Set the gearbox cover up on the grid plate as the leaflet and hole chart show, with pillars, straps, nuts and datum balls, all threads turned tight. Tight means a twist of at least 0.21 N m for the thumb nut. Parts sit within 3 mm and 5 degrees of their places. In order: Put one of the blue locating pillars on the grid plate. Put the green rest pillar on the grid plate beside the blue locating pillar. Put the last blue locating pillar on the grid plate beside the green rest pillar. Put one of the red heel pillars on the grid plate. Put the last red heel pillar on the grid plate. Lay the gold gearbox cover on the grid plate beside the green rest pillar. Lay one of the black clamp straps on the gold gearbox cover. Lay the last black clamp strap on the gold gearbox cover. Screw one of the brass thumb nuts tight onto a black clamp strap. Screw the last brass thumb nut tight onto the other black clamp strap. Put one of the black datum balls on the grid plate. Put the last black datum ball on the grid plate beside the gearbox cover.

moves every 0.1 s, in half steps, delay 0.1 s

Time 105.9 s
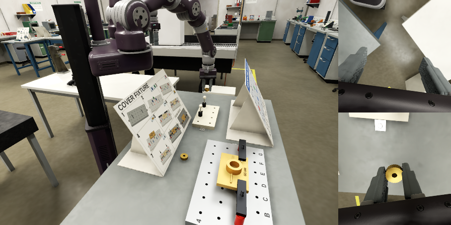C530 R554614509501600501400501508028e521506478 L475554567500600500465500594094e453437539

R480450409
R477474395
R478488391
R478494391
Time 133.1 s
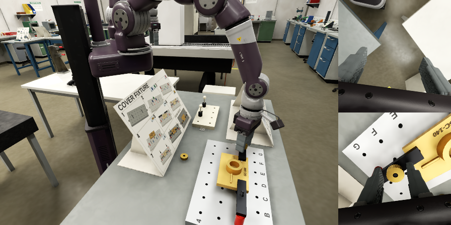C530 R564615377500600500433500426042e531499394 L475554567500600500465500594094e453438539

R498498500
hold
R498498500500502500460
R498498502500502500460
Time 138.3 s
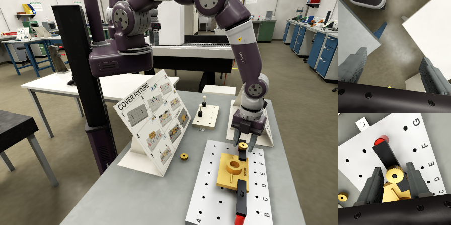C530 R564616377500600500586500449042e531499394 L475554567500600500465500594094e453438539

R498498500500388500500
R498498502500388500500e496506504 Le500498500
R498498500502388500500
R498498500502390500500
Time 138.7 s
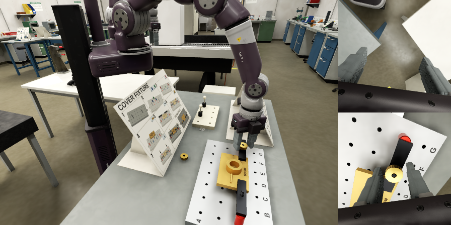C530 R564615377500600500596500529042e531499394 L475554567500600500465500594094e453438539

R496498502500390500500
R496498502500388500500
R498498500500388500500
R498498500500388500500
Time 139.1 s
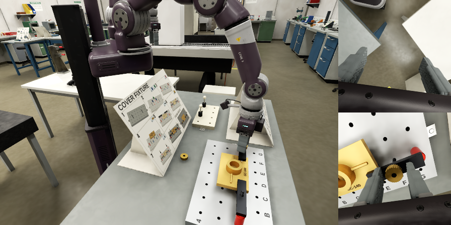C530 R564616377500600500543500590042e530499394 L475554567500600500465500594094e453438539

R498498500500390500500
R498498500502388500500
R498498500502388500500
R498498500500390500500
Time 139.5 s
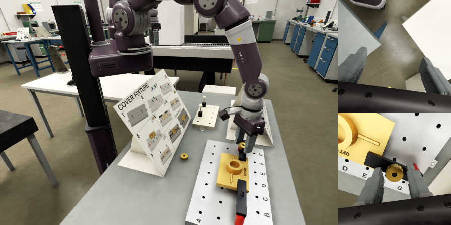C530 R564616377500600500463500593042e531499394 L475554567500600500465500594094e453438539

R498498502500388500500
R498498502500388500500
R498496500500388500500
R498496500500388498500
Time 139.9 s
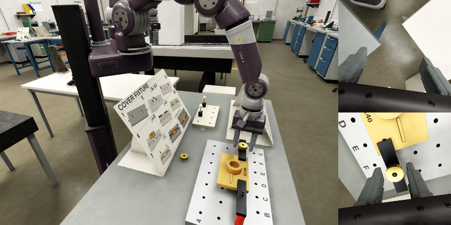C530 R564616377500600500407500536042e531499394 L475554567500600500465500594094e453438539

R498498500502388498500
R496498502502398500500
R498498502500440500500
R498498500500480500500
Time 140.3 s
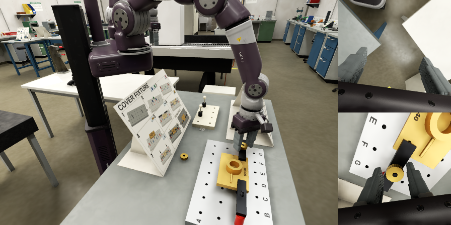C530 R564615377500600500408500462042e531499393 L475554567500600500465500594094e453438539

R498498500
hold
R498498500500500500460
R498498500500500500460
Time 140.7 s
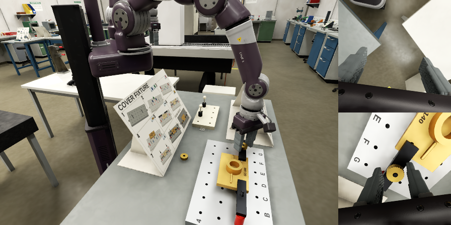C530 R564616377500600500409500459042e531499393 L475554567500600500465500594094e453438539

R498498502500500498460
R500498502498500498490
R500498502498510500490
R500498502500546500490
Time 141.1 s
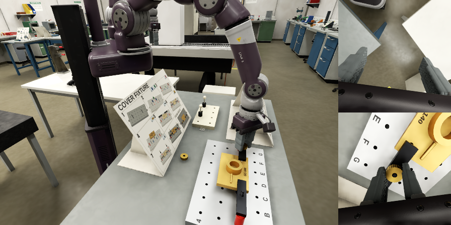C530 R564616377500600500409500459029e531499394 L475554567500600500465500594094e453438539

R500498502500582500500
R500498502500600500500
R500498502500604500500
R500498502498604500500
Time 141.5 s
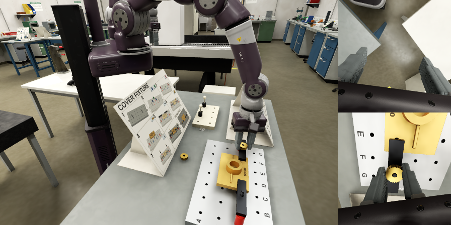C530 R564616377500600500401500517029e531499394 L475554567500600500465500594094e453438539

R500496502498604500500
R500496502500604500500
R500496502500604498500
R500496502500602498500
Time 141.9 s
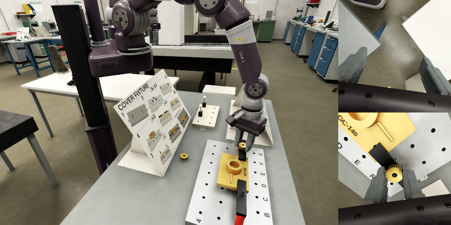C530 R564616377499600500440500580029e531499394 L475554567500600500465500594094e453438539

R500496502500604500500
R500496502498604500500
R500496502498602500500
R500496502498602498500
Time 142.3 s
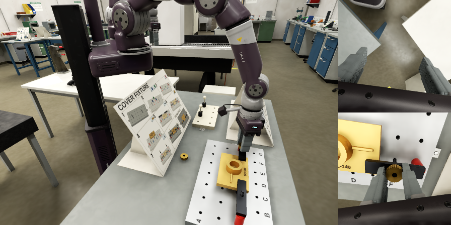C530 R564616377499600500511500599029e531499394 L475554567500600500465500594094e453438539

R500496502498604498500
R500496502498604498500
R500496502500598500500
R500496502500580500500
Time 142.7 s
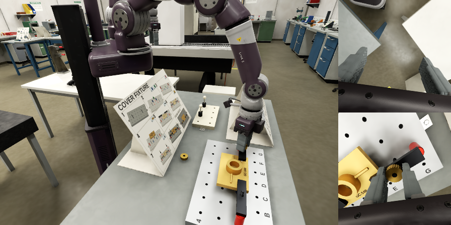C530 R564616377500600500576500565029e531499394 L475554567500600500465500594094e453438539

R500496502500560500500
R500496502500552498500
R500496502498550500500
R500496502498550500500
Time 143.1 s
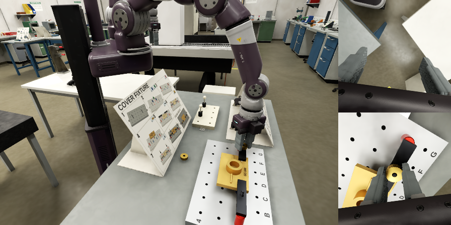C530 R564616377500600500597500526028e531499393 L475554567500600500465500594094e453438539

R500496502500548500500
R500496502500536498500
R500496502500524498500
R500496502500520500500
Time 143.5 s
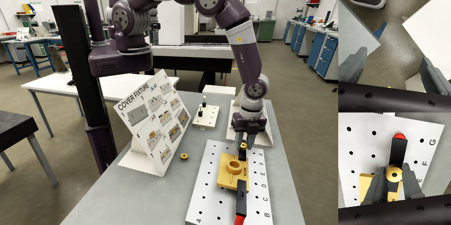C530 R564616377500600500600500498028e531499393 L475554567500600500465500594094e453438539

R500496502500518500500
R498498502500494500500
hold
hold
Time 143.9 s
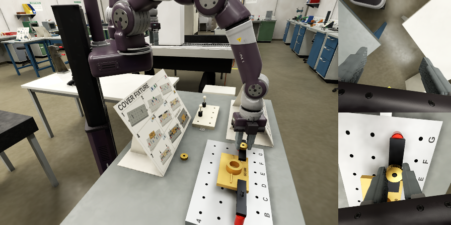C530 R564616377500600500600500494028e531499393 L475554567500600500465500594094e453438539

hold
hold
R498498502500500500516
hold
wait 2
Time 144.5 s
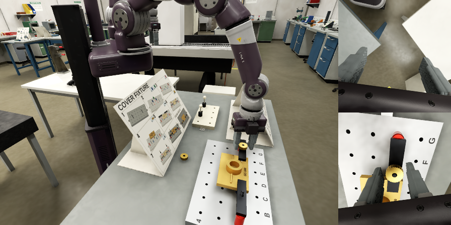C530 R564616377500600500600500495044e531499393 L475554567500600500465500594094e453438539

R498488500
R496464500
R490446501500494500500
R477446504500484500500
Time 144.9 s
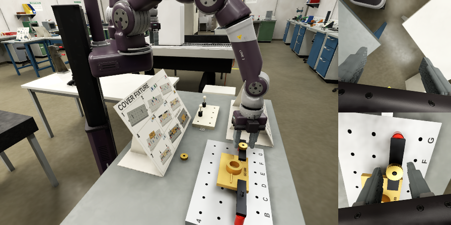C530 R564613377500600500600500495044e530496394 L475554567500600500465500594094e453438539

R465460506500474500500
R455484509500468500500
R449504510502464500500
R447514510502464500500
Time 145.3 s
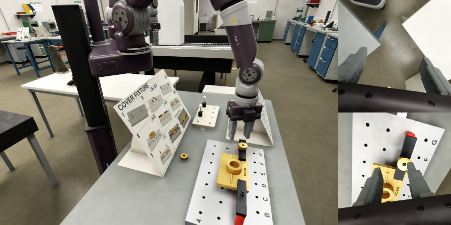C530 R558605378500600500599500512044e526487394 L475554567500600500465500594094e453438539

R447514508500464500500
R447514508500464502500
R447514510500464502500
R447516510500464500500
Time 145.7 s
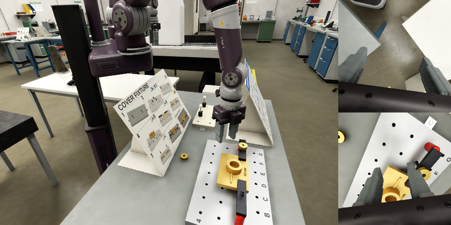C530 R547608380500600500593500538044e523486393 L475554567500600500465500594094e453438539

R449514510500464500500
R449514510500466500500
R449516510500466500500
R449516508500464500500
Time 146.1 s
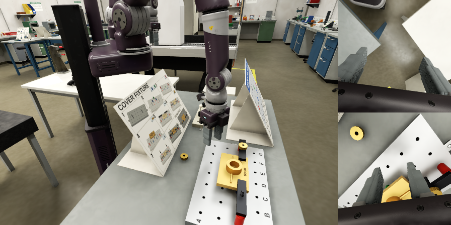C530 R536612382500600500579500561044e520487391 L475554567500600500465500594094e453438539

R447516510502464500500e474512495 Le502500500
R449514508502464500500e468512498
R449514508500464500500e464514502 Le496500496
R447514510500464500500e461514506 Le498498498
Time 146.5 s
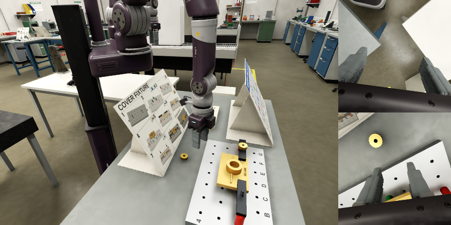C530 R525616384500600500560500580044e515489390 L475554567500600500465500594094e453438539

R449514510500466500500e461514506 Le502496502
R455514509500470500500e468514502
R465510504500476500500e471512505 Le498500498
R482504502
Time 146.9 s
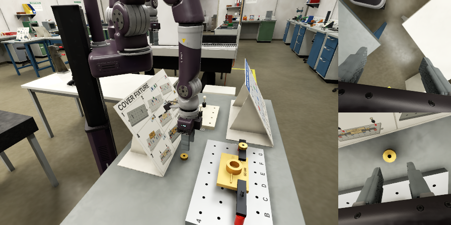C530 R515619385500600500538500592044e508492390 L475554567500600500465500594094e453438539

hold
R500498500500500500500
hold
hold
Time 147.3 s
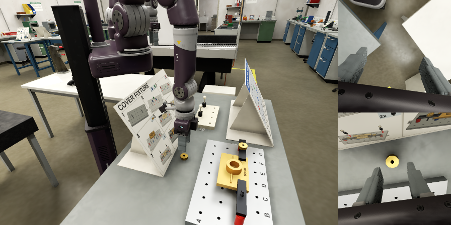C530 R512620386500600500533500594044e506493391 L475554567500600500465500594094e453438538

R500518498500500500504e516518484
R498540496e523538472 Le500498500
R499554494e519552474 Le500498500
R499556492
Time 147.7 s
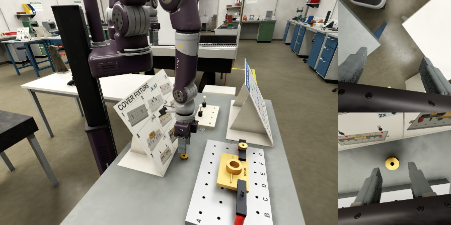C530 R512624385500600500533500594048e508497388 L475554567500600500465500594094e453438539

R498544496
R498528500
R498512502
hold
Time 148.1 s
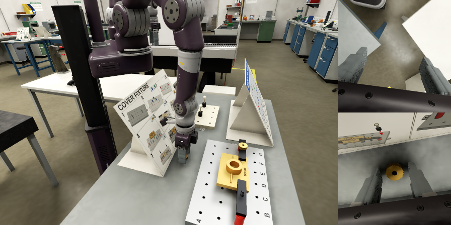C530 R512634384500600500533500594048e510507386 L475554567500600500465500594094e453438539

hold
hold
R498500500500500500460
R498500500500500500460
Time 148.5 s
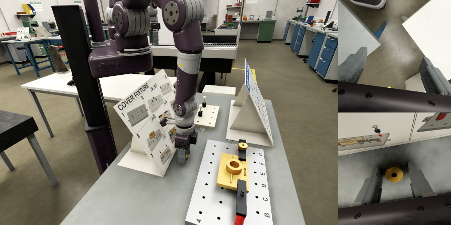C530 R512634384500600500533500594048e510507386 L475554567500600500465500594094e453438539

R500500500500500500460
R500498502500500500490
R500494500500500500490
R500472498500500500490
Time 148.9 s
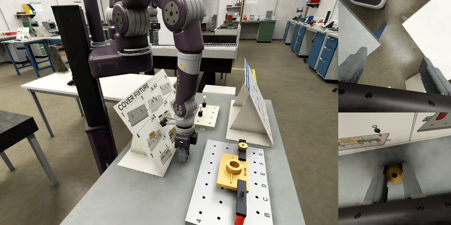C530 R512634384500600500533500594029e510507386 L475554567500600500465500594094e453438539

R503448494500496500500
R510438483500484500500
R517442470502470500500e499448488 Le500498500
R527456457502462500500e515460471 Le500498500
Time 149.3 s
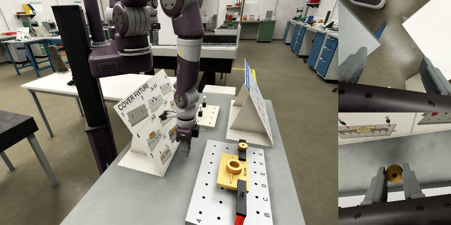C530 R514624382500600500526500597029e509499386 L475554567500600500465500594094e453438539

R534470447500462500500e529472455 Le500498500
R539476442500462500500e536478448 Le500500500
R537478442500462500500e536480446 Le500502500
R530482451500468500500e529484455 Le500502500
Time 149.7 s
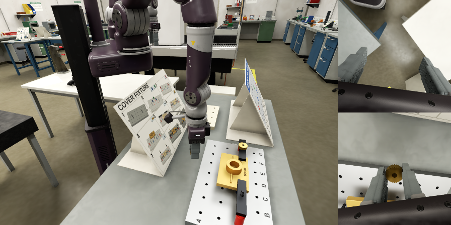C530 R521618371500600501497499600029e514491377 L475554567500600500465500594094e453438539

R524484460498476498500e522486466 Le500502500
R522484464498480498500
R524482464498478500500
R531478453500470500500
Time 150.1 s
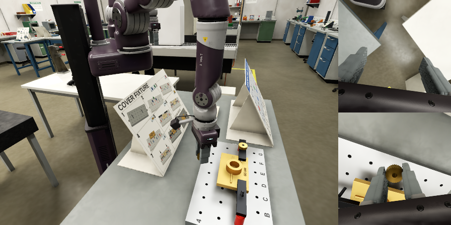C530 R526615363499600500479500598029e519488370 L475554566500600500465500594094e453438539

R536476446500466498500
R537476442500464498500
R537476442500462498500
R536476444500462500500
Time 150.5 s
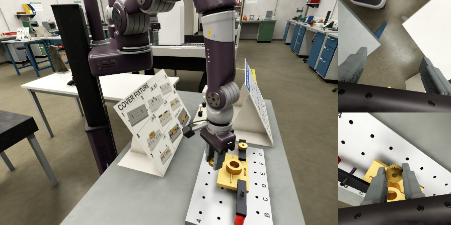C530 R534610351500600501454499589029e518487368 L475554567500600500465500594094e453438539

R536476444498462500500
R534476443498462500500
R535478441498462498500
R534486443498462498500
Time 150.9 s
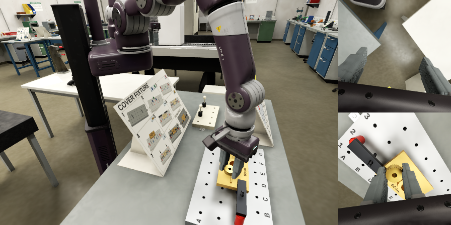C530 R542606339499600501431499573029e518489367 L475554567500600500465500594094e453438539

R532498449498468500500
R520518468498480500500
R508530485500490498500
R502518496
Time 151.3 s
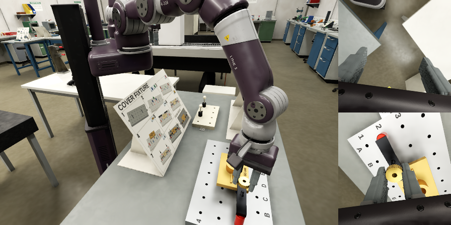C530 R548608330499600500418499557029e518496365 L475554566500600500465500594094e453438539

R500502502498500500500
R498496502
hold
R498500502
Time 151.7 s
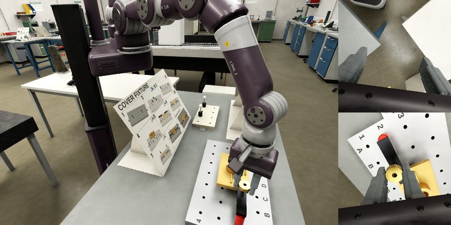C530 R548609330500600500418500557029e518499365 L475554567500600500465500594094e453438539

R498502502
R496504502
R496504502
R498506502
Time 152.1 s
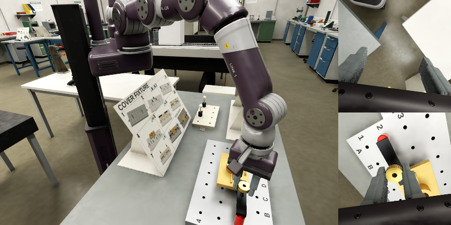C530 R548610330500600500418500557029e518500364 L475554566500600500465500594094e453438539

R498508502
R498508502
R498506502
R498506502
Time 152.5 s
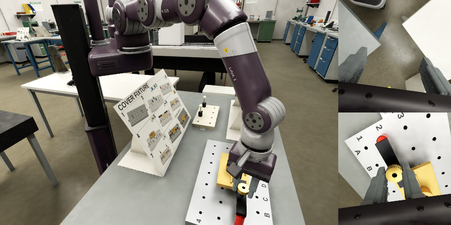C530 R548612330499600500418500557029e518502364 L475554567500600500465500594094e453438539

R498508502
R498508502
R498508502
R498506502
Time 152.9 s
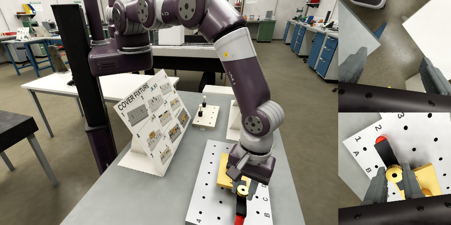C530 R548614330500600500418500557029e518504364 L475554567500600500465500594094e453438539

hold
hold
hold
R498502502500544500500
R498502502500588500500
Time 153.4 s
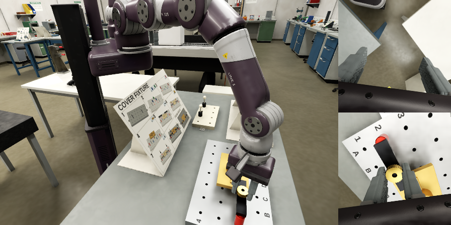C530 R548615330500600500418500557029e518504364 L475554567500600500465500594094e453438539

R498502502500606500500
R498502502500608500500
R498502502500608500500
R498502502498608500500
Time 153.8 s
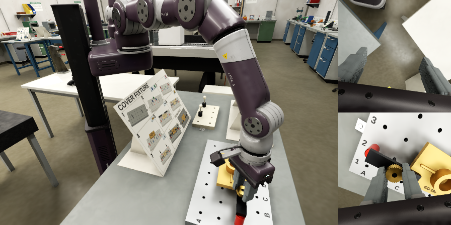C530 R548615330500600500474500597029e518505364 L475554567500600500465500594094e453438539

R498502502498608500500
R498502502500610500500
R498502502500610500500
R498502502500608500500
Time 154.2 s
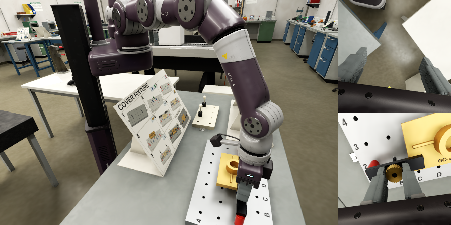C530 R548615330500600500550500586029e518505364 L475554567500600500465500594094e453438539

R498502502500608500500
R498502502500608500500
R498502502498608500500
R498502502498610500500
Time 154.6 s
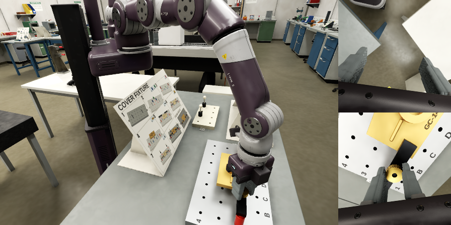C530 R548615330500600500597500525029e518505364 L475554567500600500465500594094e453438539

R498502502500610500500
R498502502500608500500
R500502502500608500500
R500502502500608500500
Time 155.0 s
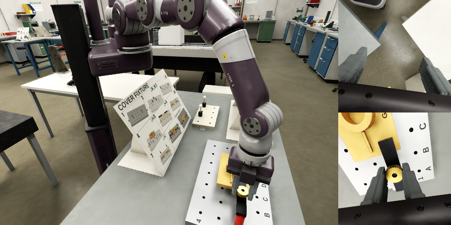C530 R548615330500600500585500448029e518505364 L475554567500600500465500594094e453438539

R500502502498608500500
R500502502498608500500
R500502502500610500500
R500502502500608500500
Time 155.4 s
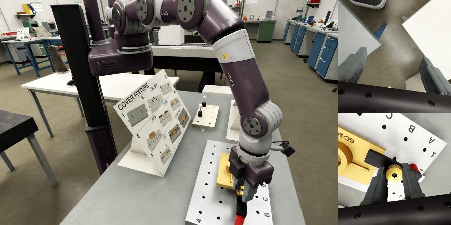C530 R548615330500600500523500403029e518505364 L475554567500600500465500594094e453438539

R500502502498608500500
R500502502498602500500
R500502502500564500500
R500502502500524500500
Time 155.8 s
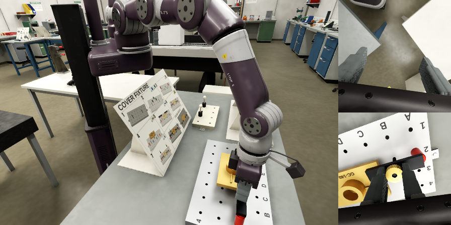C530 R548615330500600500448500415029e518505364 L475554567500600500465500594094e453438539

hold
hold
R500498500
hold
hold
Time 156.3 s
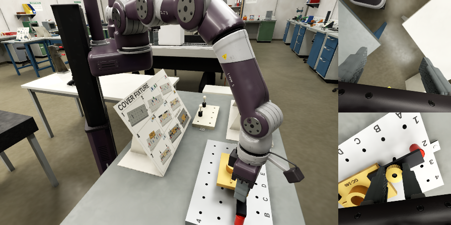C530 R548615330500600500440500420029e518505364 L475554567500600500465500594094e453438539

hold
R498498502
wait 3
R498498502500500500514
hold
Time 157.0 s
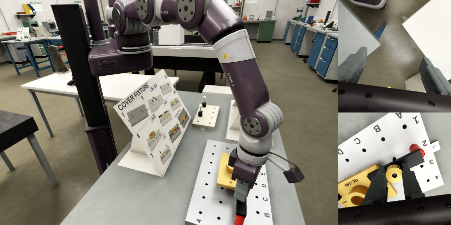C530 R548615330500600500439500420029e518505364 L475554567500600500465500594094e453438539

hold
hold
hold
R500498502500472500500
R500500502500426500500
